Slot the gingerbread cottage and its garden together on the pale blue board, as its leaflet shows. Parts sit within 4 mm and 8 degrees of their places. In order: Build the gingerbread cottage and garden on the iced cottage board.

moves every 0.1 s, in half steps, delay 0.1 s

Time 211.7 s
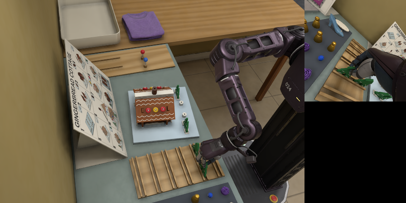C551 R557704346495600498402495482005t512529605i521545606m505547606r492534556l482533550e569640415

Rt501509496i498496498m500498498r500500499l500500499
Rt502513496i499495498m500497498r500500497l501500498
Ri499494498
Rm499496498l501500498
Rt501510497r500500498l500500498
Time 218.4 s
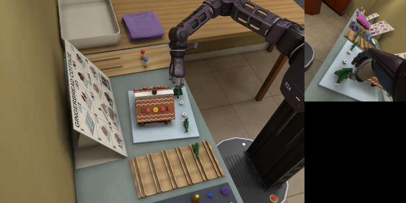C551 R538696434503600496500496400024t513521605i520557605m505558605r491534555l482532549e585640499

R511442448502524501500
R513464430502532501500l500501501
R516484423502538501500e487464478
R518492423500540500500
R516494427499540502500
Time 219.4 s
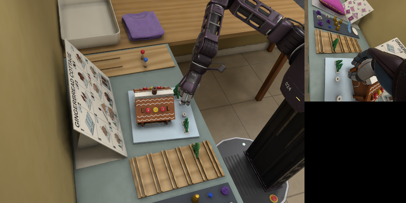C551 R545688402500600498442498418024t513521605i520557605m505558605r491534555l482533550e577625485

R515502435499542502500
R514502435499540502500
R514504433499540502500
R515506431499540502500e475496407
R516510429499540502500e480496399
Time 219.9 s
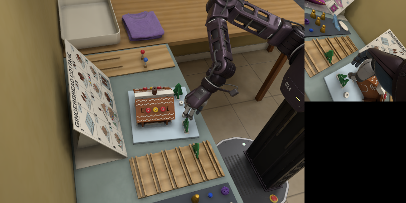C551 R548689383498600499415497447024t513521605i520557605m505558605r491534555l482533550e568624461

R516512427499542502500e488494389
R518518430499538502500e499488387
R516522433499534502500e509482388
R512526449499526502500e513488409
R507528469499518502500e506504443
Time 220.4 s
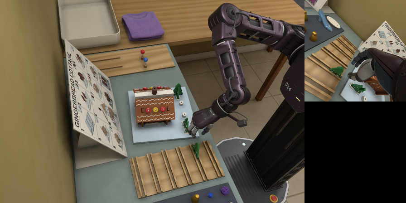C551 R551693367496600499403496475024t513521605i520557605m505558605r491534555l482533550e567621437

R505522487
R503510497499504502500
R502502501
hold
hold
R501512496
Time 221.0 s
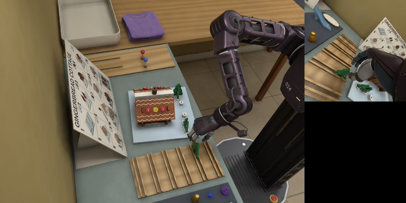C551 R552697365495600499402495481024t513521605i520557605m505558605r491534555l482533550e568623429

R500524494500498500500
R502528494
R503524499
R502518501
R503512499500500500500
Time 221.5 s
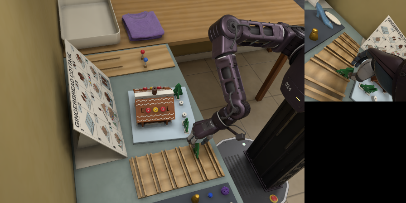C551 R552702364495600499402495480024t513521605i520557605m505558605r491534555l482533550e567626428

hold
hold
hold
Rt500506500i500495500m501495500
hold
Rt500505500i500495500m500495500
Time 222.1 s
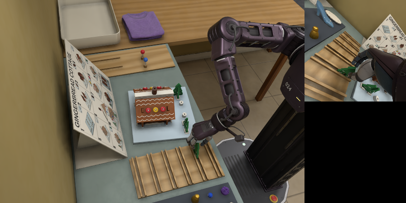C551 R552704364495600499402495480022t513522605i520556605m505557605r491534555l482533550e567628428

Rt500505500i500495500m500495500
Rt500505500i500495500m500495500
Rt500505500i500494500m500495500
Rt500505500i500494500m500495500
Rt500501500i500494500m500499500
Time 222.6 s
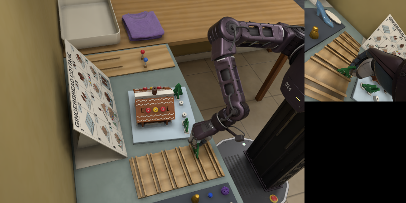C551 R552704364495600499402495480006t513530605i520548606m506549606r491534555l482533550e567628428

Rt500506498i499498499m500498499
Rt501511496i499497498m499497498r500500498l501500498
Rt501513495i498496497m499496497
Rr500500498l501500498
Rt502511496m500496498r500500498l501500498
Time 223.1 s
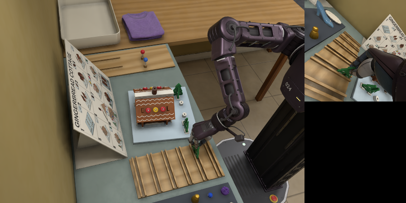C551 R552704364495600499402495480003t512531605i520546607m505548605r491534554l482533549e567628428

R502498501t501510497i499494497r500500498
R503486499
R501474498500498500500t501509497m500495498r500500498l500500498
R501468503500490500500e505474517
R501470509500480500500e503474527
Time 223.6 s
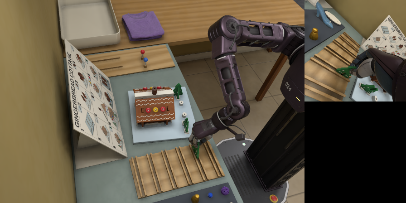C551 R552701364495600499402495480003t512532605i520547605m505548605r492534551l483533546e567626428

R498472516500470500500i499495498r500501498l500500498e500474545
R497474520501464498500
R496478522501464498500
R495480524500464500500r500501498l500501499
R495484524500462500500
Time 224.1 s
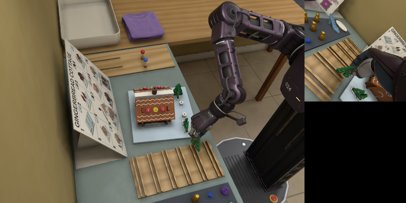C551 R551695368497600498411496455003t512532604i520547605m506548605r492535549l482533544e567620440

R496486522500462500500
R496486522501462498500
R496488522503462499500
R496488522502464501500
R498488523500462500500e507500545
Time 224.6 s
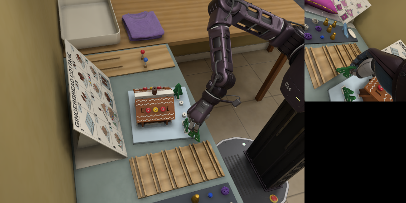C551 R549691374498600498431497428003t512532604i520547605m506548605r492535547l482534543e568618453

R495488524500462500500e505510544
R495490524501462498500e504516542
R495490524500462500500e506510536
R495490524500462500500
R495490526500462500500
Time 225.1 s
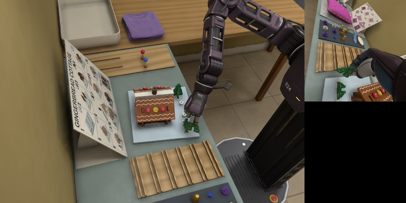C551 R548688381499600497459497409003t512532604i520547605m506548605r492535547l482534543e570619464

R497490526500462500500
R496490528500464500500
R496492528500464500500
R497492525500468500500
R497494520499474502500
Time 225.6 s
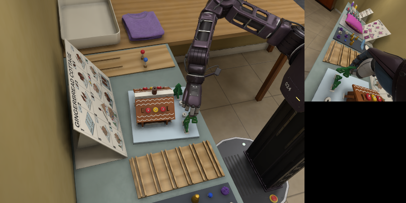C551 R546686388500600496491496400003t512532604i520547605m506548605r492535547l482534543e570628473

R498500516499482502500
R498508510500490500500
R501506503
hold
hold
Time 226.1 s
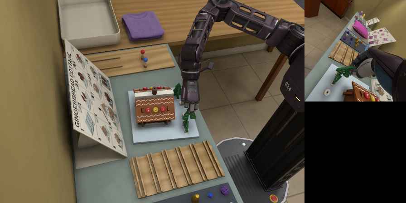C551 R545686392501600496505496400003t512532604i520547605m506548605r492535547l482534543e570633475

hold
R501502496504498506500t502510496r500501500l500501500
R502510494505496510500
R505526493505498508500e497494490
R503540497
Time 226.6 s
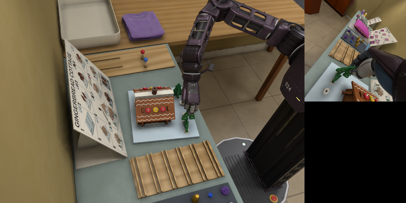C551 R545688392496600498507498400003t513532604i520547605m506548605r492536547l482535543e570632475

R503538499501500503500
R503528499
R503518499
R503518499
R503524499
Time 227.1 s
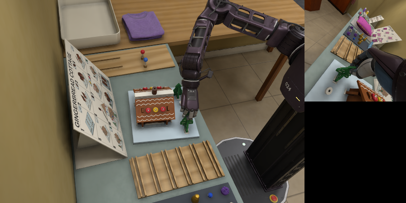C551 R545696392495600499507499400003t513532604i520547605m506548605r492536547l482535543e569635473

R503530499
R501526498
R501518498
hold
hold
